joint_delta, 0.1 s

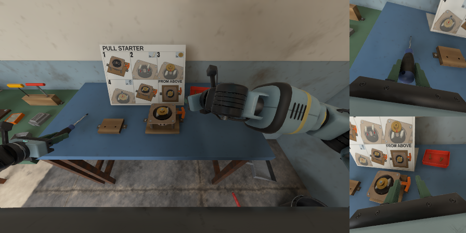R joints 105 37 -78 122 -145 75 65, 563 -71 156, 74 28 -62, 35 -94 0, 40. L joints 119 103 -116 123 32 -20 -129, 459 484 45, 80 -8 -60, -10 -99 0, 33. Torso joints 375. Base. Head 0 50. Camera 203 0 473, 64 0 -76, 0 -100 0

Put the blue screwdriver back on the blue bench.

L504491472490462507533498 B500500500
